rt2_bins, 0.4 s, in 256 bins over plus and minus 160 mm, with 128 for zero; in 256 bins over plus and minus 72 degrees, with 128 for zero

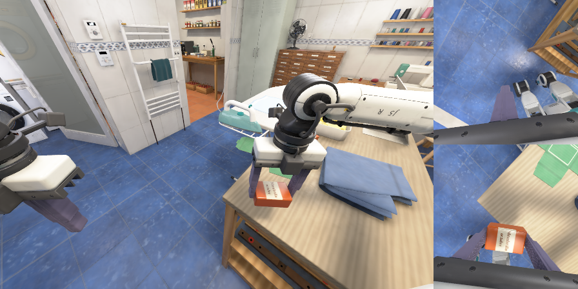R 340 -220 976, 0 0 -100, -31 -95 0, 88. L 361 219 1006, 0 0 -100, -21 -98 0, 0. Base. Camera 154 -22 1314, 77 -21 -61, -26 -97 0

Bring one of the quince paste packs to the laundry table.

0 128 127 128 128 128 128 90 129 128 128 128 128 128 254 152 125 104
